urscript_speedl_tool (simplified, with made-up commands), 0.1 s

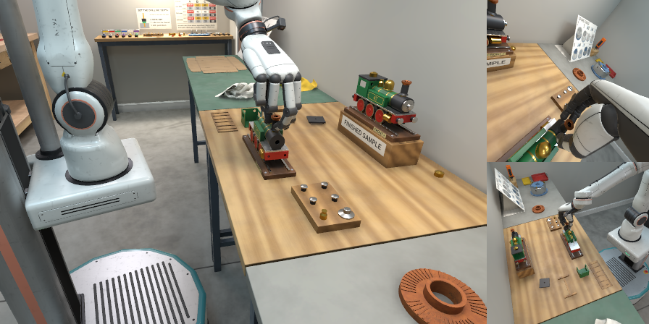R 81 273 712, -2 100 -1, 54 0 -84, 28, tips 21 42 177, 33 91 178, 9 91 178, -14 57 94, -30 55 84. Base. Camera 1260, 0 48 88, 100 -1 0

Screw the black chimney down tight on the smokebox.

speedl(in_tool([-0.009, -0.007, -0.001, 0.02, 0.02, -1.42]), a=5)
rq_move(202)
set_thumb([0.000, 0.000, 0.000])
set_index([0.000, 0.000, 0.000])
set_middle([0.000, 0.000, 0.000])
set_ring([0.000, 0.000, 0.000])
set_little([0.000, 0.000, 0.000])
set_base([0.000, 0.000, 0.00])
